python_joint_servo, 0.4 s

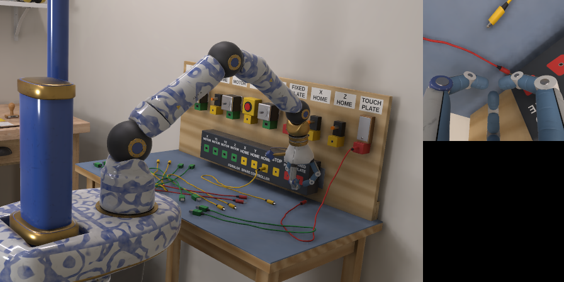R joints 12 45 5 80 -2 43 -24, 655 -87 73, 21 0 -98, 94 28 21, 17, tips 0 -17 133, 14 8 133, -14 8 133. Torso joints 577. Base. Camera -678 -1105 582, 66 72 -23, 75 -66 7
arm.servo_j([0.214, 0.779, 0.084, 1.396, -0.030, 0.758, -0.421])
arm.gripper.move(0.017)
arm.move_thumb(0.000, -0.017, 0.133)
arm.move_index(0.014, 0.008, 0.133)
arm.move_middle(-0.014, 0.008, 0.133)
torso.move(0.577)
base.move(0.000, 0.000, 0.000)

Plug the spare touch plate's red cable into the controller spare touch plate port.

arm.servo_j([0.205, 0.852, 0.080, 1.374, -0.033, 0.707, -0.416])
arm.move_thumb(0.000, -0.017, 0.132)
arm.move_index(0.015, 0.008, 0.133)
arm.move_middle(-0.014, 0.008, 0.132)
